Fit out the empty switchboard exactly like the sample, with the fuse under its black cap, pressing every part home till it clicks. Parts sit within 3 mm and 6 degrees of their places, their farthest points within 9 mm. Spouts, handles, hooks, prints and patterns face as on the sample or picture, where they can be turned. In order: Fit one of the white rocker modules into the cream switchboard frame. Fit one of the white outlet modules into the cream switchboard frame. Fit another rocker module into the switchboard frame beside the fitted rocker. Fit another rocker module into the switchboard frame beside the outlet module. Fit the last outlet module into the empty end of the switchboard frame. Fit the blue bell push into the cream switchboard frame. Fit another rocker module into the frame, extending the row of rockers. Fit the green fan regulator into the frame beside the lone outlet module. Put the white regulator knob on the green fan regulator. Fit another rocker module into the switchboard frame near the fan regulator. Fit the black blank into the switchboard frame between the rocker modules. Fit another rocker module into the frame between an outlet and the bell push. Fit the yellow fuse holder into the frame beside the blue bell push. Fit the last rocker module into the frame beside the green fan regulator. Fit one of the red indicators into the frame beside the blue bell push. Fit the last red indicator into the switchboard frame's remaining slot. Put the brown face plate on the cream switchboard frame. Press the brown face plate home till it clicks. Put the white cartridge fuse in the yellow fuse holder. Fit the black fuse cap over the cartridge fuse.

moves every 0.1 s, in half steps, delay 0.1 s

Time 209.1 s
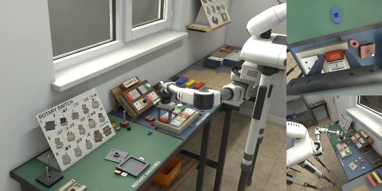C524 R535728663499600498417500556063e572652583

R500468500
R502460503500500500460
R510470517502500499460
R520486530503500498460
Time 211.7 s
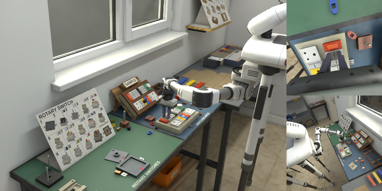C524 R539724669500600500418500557021e570651585

R501492502
R502480503
R503458510
R505446525500500500505
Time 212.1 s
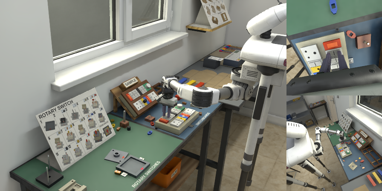C524 R539722670500600500418500557021e570650585

R511450554
R517462583501500502500
R519478601
R520492607
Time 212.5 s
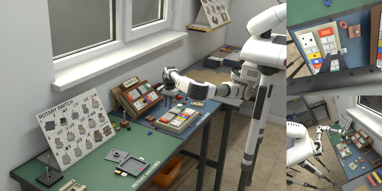C524 R542712683499600501418499557026e566644592

R518500608
R516502609501500502500
R512500609
R508500610503500501500
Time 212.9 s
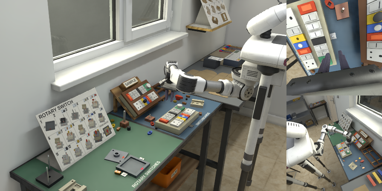C524 R546711702499600500418499557026e555643612

R500500609503500501500
R498500609
R495500608502500503500
R491500610
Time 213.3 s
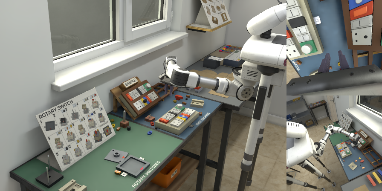C524 R546711729499600501417498556026e549644634

R486500609
R483500608
R478500607
R475500606502500503500
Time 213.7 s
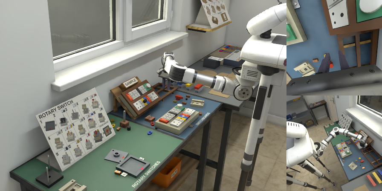C524 R544711752498600502417497556026e549646657

R472502605
R470504602
R471506587503500501500
R475512571
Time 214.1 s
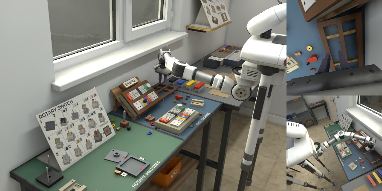C524 R538712774497600502417496556026e555650680

R479522555
R484528540
R489530521
R494524506501500502500
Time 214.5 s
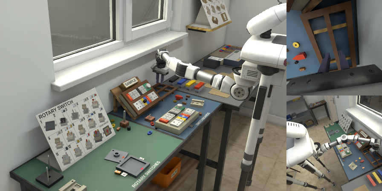C524 R535716784497600503417496556026e563655695

R498514501
hold
hold
hold
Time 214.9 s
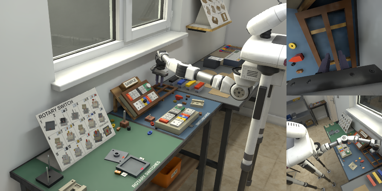C524 R535719785496600503417495556026e563657696

hold
R502514499
R502530499
R502548499
R500554500501500502500
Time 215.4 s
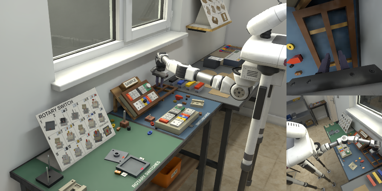C524 R535723785496600503418495556026e563658696

R503550501
R500534500
R500516500
hold
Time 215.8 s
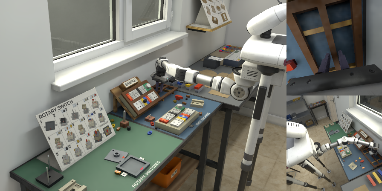C524 R535732785495600504418494556026e563663696

R500500500
R500500500500500500474
hold
hold
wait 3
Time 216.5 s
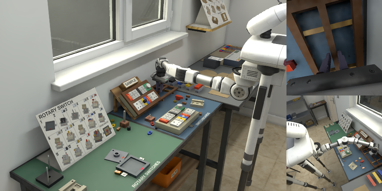C524 R535732785495600504418494556018e563663696

R500498500
R500490500
R500478500
R500456500
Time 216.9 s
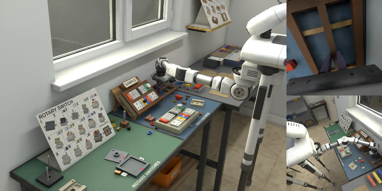C524 R535731785495600504418494556017e563663696

R502436499
R505414497
R510402494
R519396489
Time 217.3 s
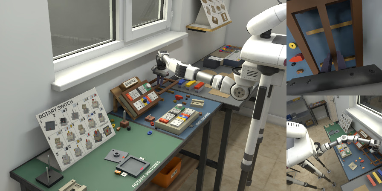C524 R536716784495600504418494556017e563656695

R534402482
R556428469
R575458455
R582482439
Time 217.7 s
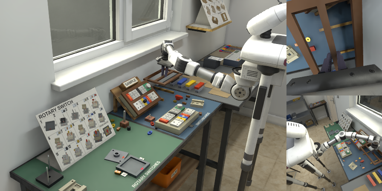C524 R543700780495600504418494556017e561645688

R577494426
R564500413
R552502404
R538502396e478492406
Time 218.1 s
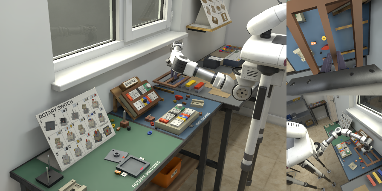C524 R560697762495600504418493556017e555639672

R527502393
R517502392
R509502390
R503500389
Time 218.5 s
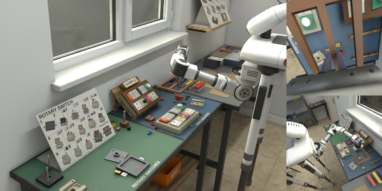C524 R564697743495600504418494556017e551637651

R497500390
R491500389497500499500
R487502389
R485502390
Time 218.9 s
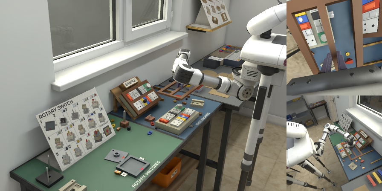C524 R563697717495600503418494556017e553636627

R486502392
R487508396
R488518402
R490526422
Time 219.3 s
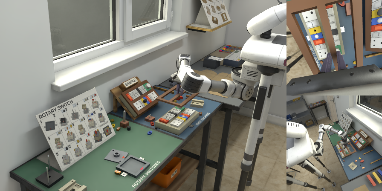C524 R560698694495600503418494556017e560639604

R492534444
R495540461
R497544472
R498548480
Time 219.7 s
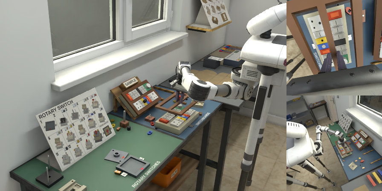C524 R559706683496600503418495556017e567644591

R498550489
R500540496
R500528500
R498514501
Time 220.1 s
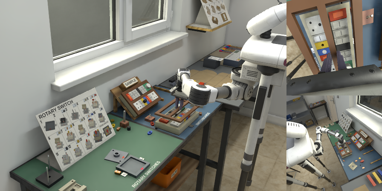C524 R559715681496600503418495556017e568648588

R500504500
hold
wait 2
R500506500502500499500
R498512501
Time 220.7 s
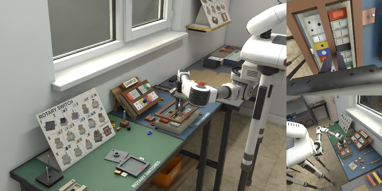C524 R558716681495600503418494556017e567649589

R498516501
R500518500
R502518499
R500518500
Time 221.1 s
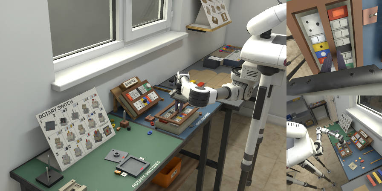C524 R558719681496600504418495556017e567651588

R498518501
R500518500
R500514500
R500508500
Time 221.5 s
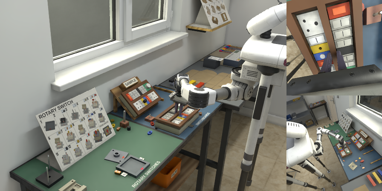C524 R558723681496600504418495556017e567653589

hold
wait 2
R500500500500500500510
R500500500500500500507
hold
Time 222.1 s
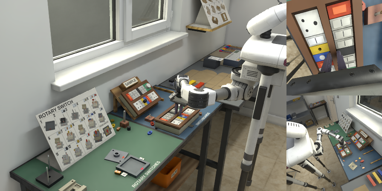C524 R558725681496600504418494556017e567653589

hold
hold
hold
R502494499
R503486498
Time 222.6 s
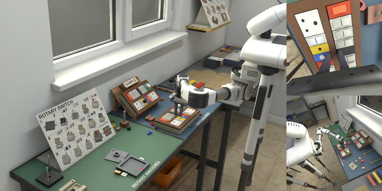C524 R558724681496600504418494556024e567653589

R515484491499500498500e508496493
R532490479497500495500e514498485
R538496475496500493540e515500482
R533500478495500496540
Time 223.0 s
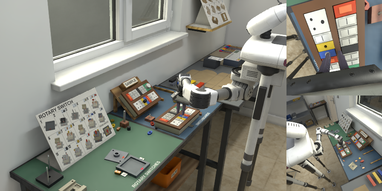C524 R562722679498600503418496556024e568653587

R520502486496500498540
R508502493499500498539
R502500499
hold
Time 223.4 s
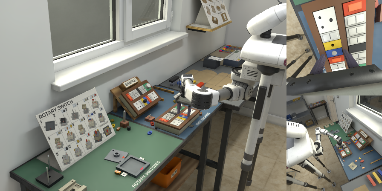C524 R566722675500600501418499557063e570652585

R500504500
R500512500
R500518500
R500520500
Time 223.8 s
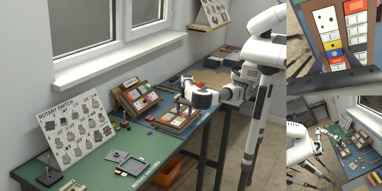C524 R566723675500600501418499557067e570653585

R500520500
R500520500
R500524500
R500532500
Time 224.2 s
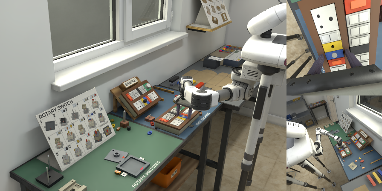C524 R566726675500600501417500557067e569654585

R500536500
hold
hold
hold
R500520500
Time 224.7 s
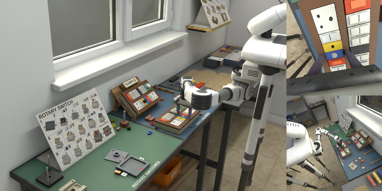C524 R566726675500600501417500557067e569654585

R500502500
R500492500
R497480502
R481468504
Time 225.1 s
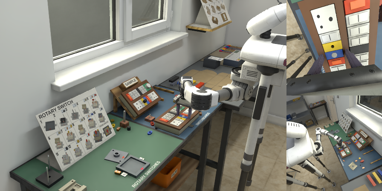C524 R566725675500600501418500557067e570654585

R460464508500500500460
R432470511500500500460
R409480515500500500460
R396492518
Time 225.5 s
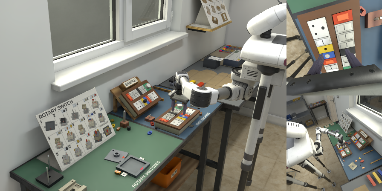C524 R556718677500600501418500557064e569650586

R393498520500500500460
R395500519498500501473
R396502518
R407504516
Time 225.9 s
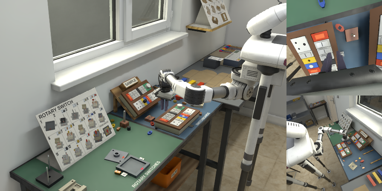C524 R534717682501600500418500557016e563651594

R419506513
R434510511
R448514510
R469518507
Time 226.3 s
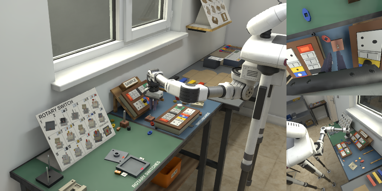C524 R518719684500600500417500556016e558653602

R489520502
hold
R500504500
hold
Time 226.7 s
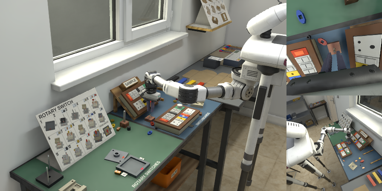C524 R515722685500600500418500557016e557655604

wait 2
R500508500
R500518500e498514501
R501528502498500501500e498518501
R501532502e498518501
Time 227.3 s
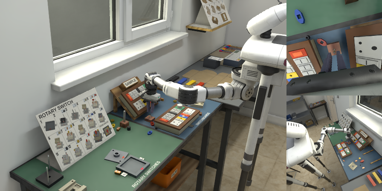C524 R515724685500600500417500556016e556656604

R500528500
R499520498
R500512500
hold
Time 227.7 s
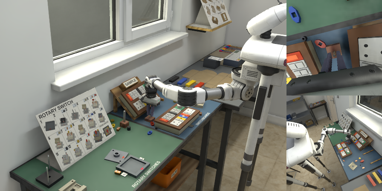C524 R515730685499600499418500557016e556659605

hold
R500500500500500500484
hold
hold
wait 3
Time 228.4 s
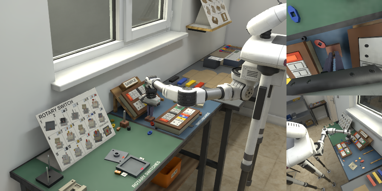C524 R515730685499600499418500557007e556659605

R500498500
R500488500
R502476499
R505454497
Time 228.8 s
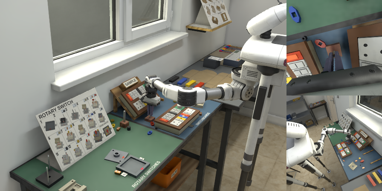C524 R515728685499600499418500557006e556659605

R514436496
R539426488
R569432479
R592454471
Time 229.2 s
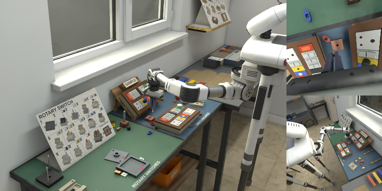C524 R521715683499600499417499556006e558652602

R604476468
R608492466501500497500
R608500466
R601504470
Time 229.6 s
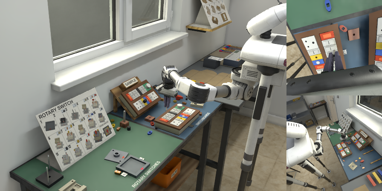C524 R542710676499600500418499557006e567647590

R590506474
R573512477e528512465
R555516483e520516472
R532520490502500499500e512512486
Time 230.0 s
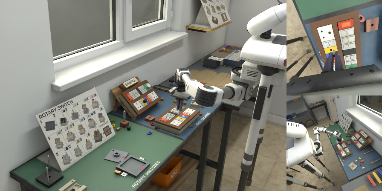C524 R560712671499600500418500557006e574647582

R512522497
R503514501
hold
R500500500
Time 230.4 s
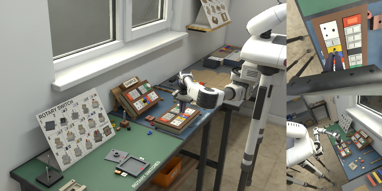C524 R563715670500600501418499557006e576649580

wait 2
R498506501
R498512501
R498516501
R500516500
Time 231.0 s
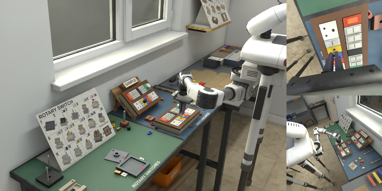C524 R562716670500600501418499557006e575649580

R500518500
R500518500
R500518500
R500516500
